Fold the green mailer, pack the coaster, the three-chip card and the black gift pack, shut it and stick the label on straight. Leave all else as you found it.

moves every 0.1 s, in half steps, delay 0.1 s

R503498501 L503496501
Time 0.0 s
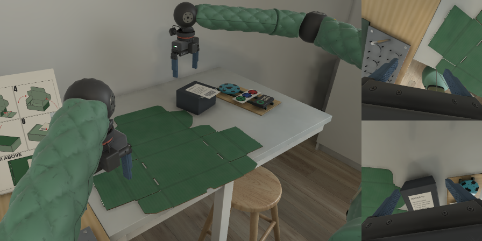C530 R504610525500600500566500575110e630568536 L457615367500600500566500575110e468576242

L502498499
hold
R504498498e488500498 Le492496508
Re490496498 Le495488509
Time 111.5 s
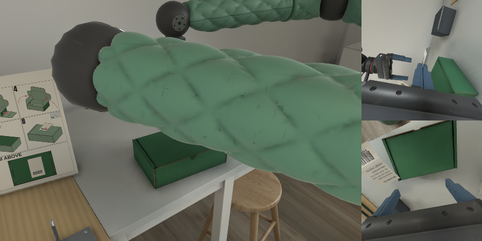C530 R494595441500600500412500453110e615534477 L527602429440510579506599492000e466527329

L418512455500524500500e443500358
L431518464500516500500e452542365
Re488512495 L450522474e469562399
Re488516495 L466520482500502500500e482558428
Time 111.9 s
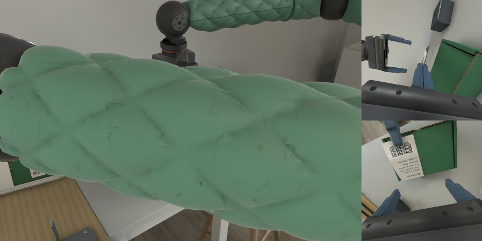C530 R494595441500600500412500453110e615533477 L509605420453510587505599491000e456532301

Re489514497 L484514491e491538462
Le495514491
hold
hold
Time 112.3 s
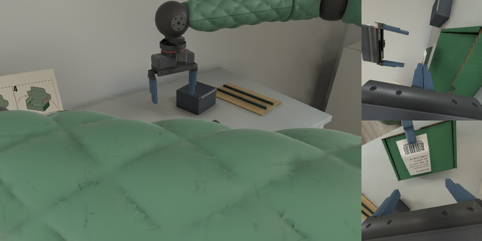C530 R494595441500600500412500453110e615534477 L505608419453510588505599491000e455536295

hold
hold
hold
L504498503
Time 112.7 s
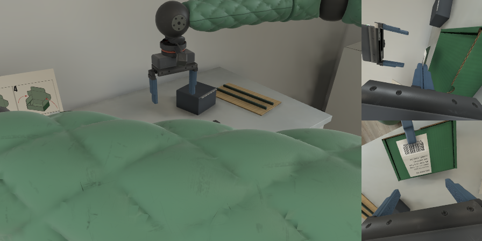C530 R494595441500600500412500453110e615534477 L505608419453510588505599491000e455536295

hold
hold
hold
hold
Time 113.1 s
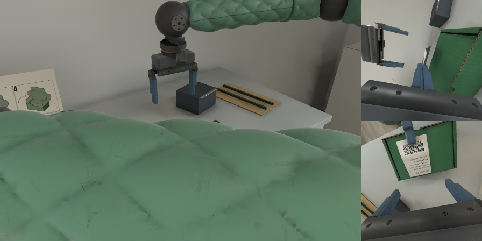C530 R494595441500600500412500453110e615534477 L506608419453510588505599491000e455536296

R507516492490500494460 L504512498e501528497
R513538482481500490460 L504528498497498499500e501556488
R515550476475500486460 L504532498495498498500e501546493
R516552478472500485460 L505526497494498497500
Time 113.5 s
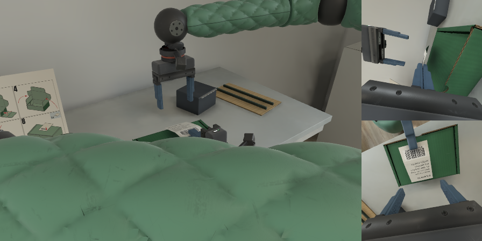C530 R495603437507599488412500453070e614540477 L506613418452513587506599489000e455544294

R515554481476500488466 L507520496494500497500
R513556482479500491500 L506516495495500498500
R508550489488500495500 L504506495497500499500
R504546495 L504500498
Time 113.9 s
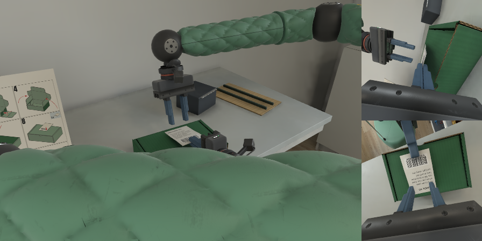C530 R497615434514595473412500453036e613551475 L506617418452517586508599485000e455546294

R504532498
R503516501
R503512501
R502512499e486510491
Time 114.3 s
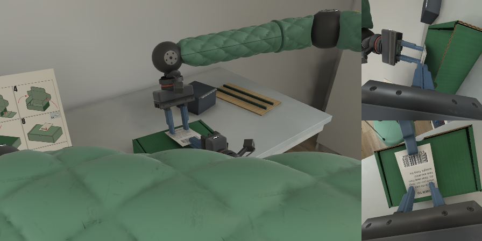C530 R497621434514595473412500453036e613555475 L506617418452517586508599485000e455546294

Re487504493
hold
hold
hold
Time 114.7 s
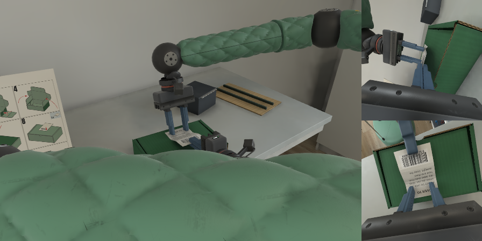C530 R497621434515595473412500453036e613554475 L506617418452517586508599485000e455546294

L504498500500500500510
L504498500500500500509
hold
hold
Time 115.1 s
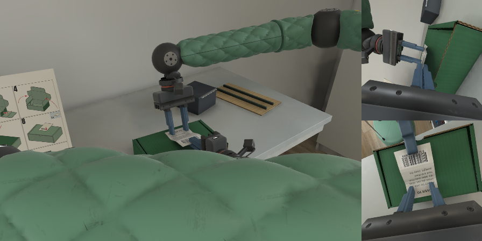C530 R497621434515595473412500453036e613554475 L506617418452517586508599485008e455546294

L504496498
L511494483
L523490466
L529488451e497530461
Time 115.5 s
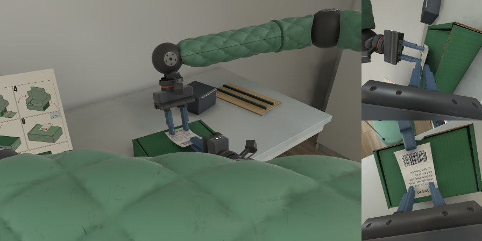C530 R497621434515595473412500453036e613554475 L509616414452517586508599485008e454547291

L528492449e496534454
L522514461497502499500e499526473
L515532481496502497500
L505536497497502499500
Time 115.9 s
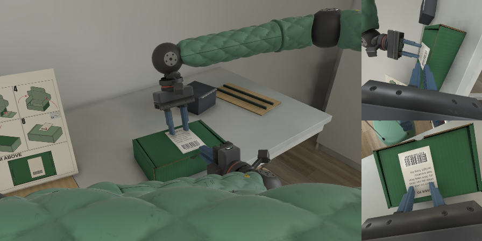C530 R497621434514595473412500453036e613554475 L513619406453519586509598484008e454553285

L498532510497502499500
L493518517
R504506498 L491506518e501496515
R509504491 L495500512
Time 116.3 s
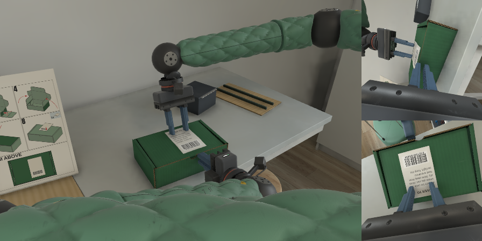C530 R497621434515595473412500453036e613554475 L511624408454520586510598482008e455555286

R513502482 L500496504
R516502474
R518502470
R518502470
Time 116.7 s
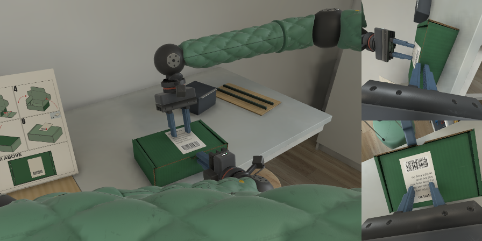C530 R500621430514595474412500453036e614554475 L511624409454520586510598482008e455554286

R517502473
R517502473
R517502473
R516502471
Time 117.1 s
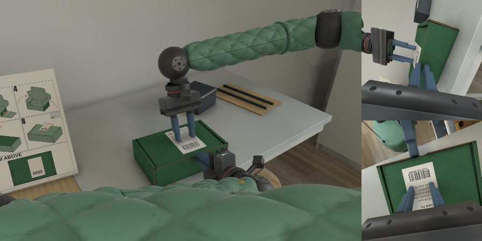C530 R503621424514595474412500453036e615555476 L511624409454520586510598482008e455554286

R517502473
R517502473e494506497
R517502473
R517500473
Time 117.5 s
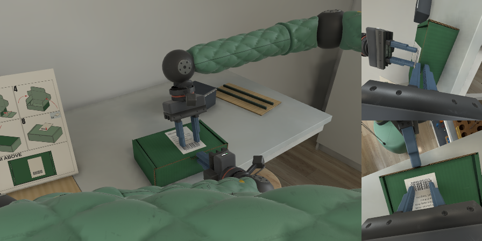C530 R506621419514595474412500453036e616555476 L511624409454520586510598482008e455555286

R517500473
R516500474
R514500475
R510500484
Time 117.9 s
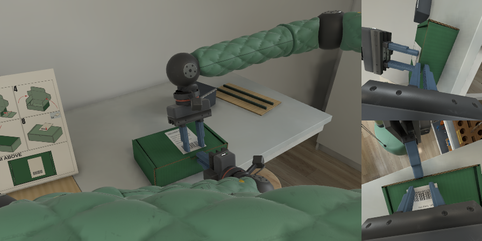C530 R508622413514595473412500453036e617556476 L511624409454520586510598482008e455554286

hold
hold
hold
R500476504500500500524 L506490481498500501540
R499450512e494476501 L506480461497500499540
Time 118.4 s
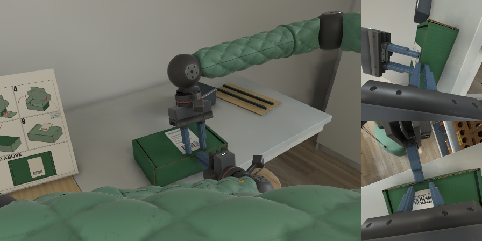C530 R509621412514595473412500453036e617556476 L511624409454520586509598482008e454554285

R498430526504500503500 L485462454485500492540
R499424541510500506500 L460446458472500485537
R501422563519500510500 L441434461463500481500e492412395
R504428577522500511500 L434434465459500478500e501436386
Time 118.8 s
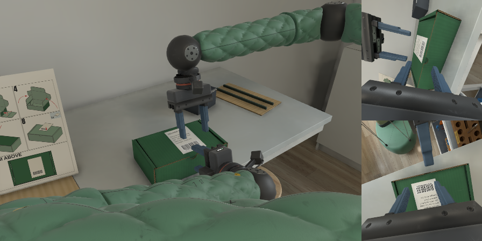C530 R508605422510598481412500453060e620545479 L503613398456540581518592464060e452540267

R503432580524500512500e523448513 L433432467459500478500e505450393
R502440573523500513500e521452509 L438438472462500479500e509442427
R502448560519500510500 L449448477471500484500e509430461
R504464546513500507500 L467464484478500489500e506446481
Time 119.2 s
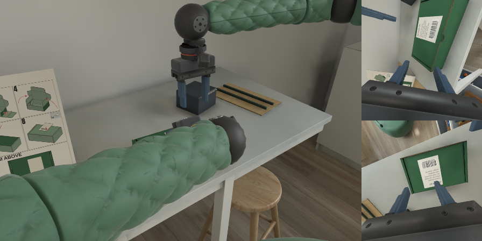C530 R508593436502600495412500453060e627533482 L490601392464564568530577443060e454526248

R504480525506500503500 L484480491487500493500
hold
R501496497
hold
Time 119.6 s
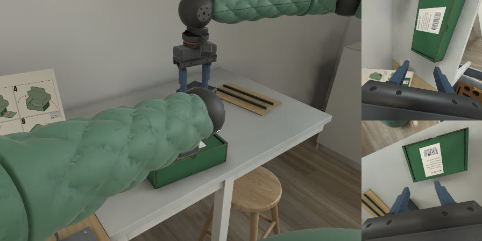C530 R508590441500600499412500453060e628532483 L487598390467570563533571438060e455523246

hold
hold
R505498502
R508498503 L505496502
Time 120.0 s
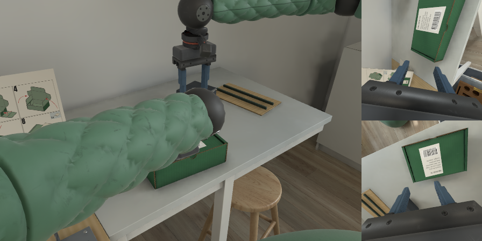C530 R508590440500600499412500453060e628532483 L487598390467570563533571438060e455523246

hold
hold
R502496499
hold
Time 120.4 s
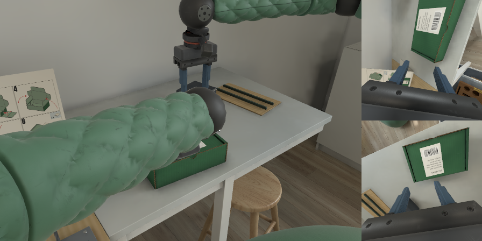C530 R508590441500600499412500453060e628532483 L487598390467570563533571438060e455523247

hold
hold
hold
hold
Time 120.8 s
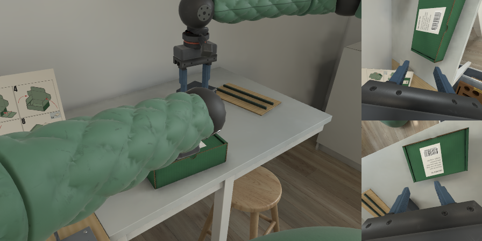C530 R508590441500600499412500453060e628532483 L487598390467570563533571438060e455523247

hold
hold
hold
hold
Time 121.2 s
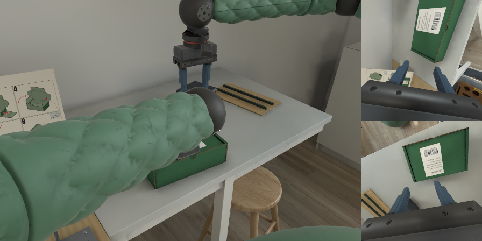C530 R508590441500600499412500453060e628532483 L487598390467570563533571438060e455523247

done
